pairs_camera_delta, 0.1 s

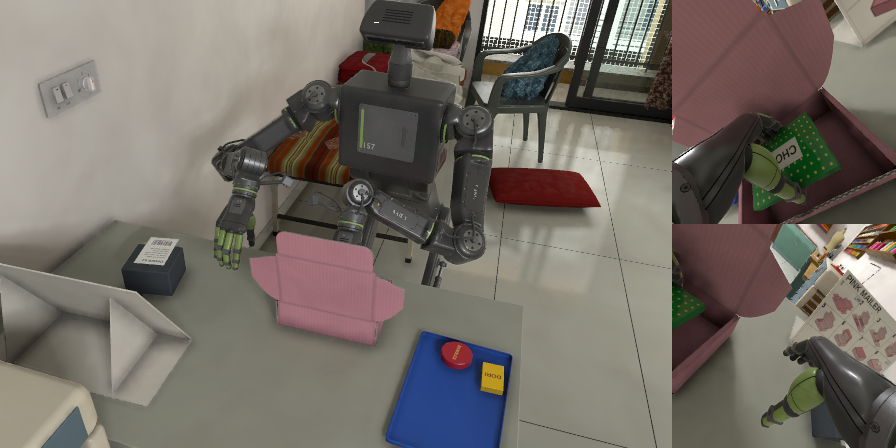R -228 70 1358, -4 87 49, -28 46 -84, 94, tips 15 -8 124, 21 101 126, 4 101 126, -13 102 122, -27 99 105. L -2 145 1312, -3 87 50, 28 -47 83, 94, tips 14 9 124, 21 -100 125, 4 -100 125, -12 -100 121, -28 -94 107. Base. Camera 1703, 3 -84 -55

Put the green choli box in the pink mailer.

R: position x=+1 y=+0 z=+0 rotation rx=+0.0 ry=-0.1 rz=+0.1 grip=-1 thumb thumb_x=+0 thumb_y=+0 thumb_z=+0 index index_x=+0 index_y=+0 index_z=+0 middle middle_x=+0 middle_y=+0 middle_z=+0 ring ring_x=+0 ring_y=+0 ring_z=+0 little little_x=-1 little_y=+1 little_z=+0 | L: position x=-5 y=+36 z=+20 rotation rx=+0.0 ry=-0.2 rz=+0.5 grip=-15 thumb thumb_x=-1 thumb_y=-16 thumb_z=+3 index index_x=+0 index_y=+8 index_z=+1 middle middle_x=+0 middle_y=+7 middle_z=+0 ring ring_x=+0 ring_y=+2 ring_z=+0 little little_x=+0 little_y=+0 little_z=+0 | base forward=+0 left=+0 turn_left=+0.0
